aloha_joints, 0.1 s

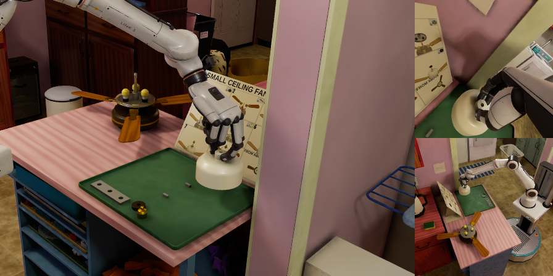R joints 53 34 86 -56 50 65, 410 -622 150, 0 0 -100, -25 -97 0, 21, tips 22 46 176, 33 89 178, 8 88 177, -15 61 80, -31 60 72. Torso joints 564. Base. Camera -763 -1047 765, 84 33 -42, 39 -92 6
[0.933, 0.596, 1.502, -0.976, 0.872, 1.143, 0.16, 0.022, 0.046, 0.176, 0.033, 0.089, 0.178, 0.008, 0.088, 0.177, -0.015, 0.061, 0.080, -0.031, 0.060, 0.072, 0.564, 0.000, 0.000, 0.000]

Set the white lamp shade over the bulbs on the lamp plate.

[0.887, 0.561, 1.533, -0.986, 0.904, 1.162, 0.05, 0.025, 0.079, 0.163, 0.030, 0.071, 0.171, 0.008, 0.072, 0.170, -0.015, 0.062, 0.079, -0.030, 0.059, 0.073, 0.564, 0.000, 0.000, 0.000]
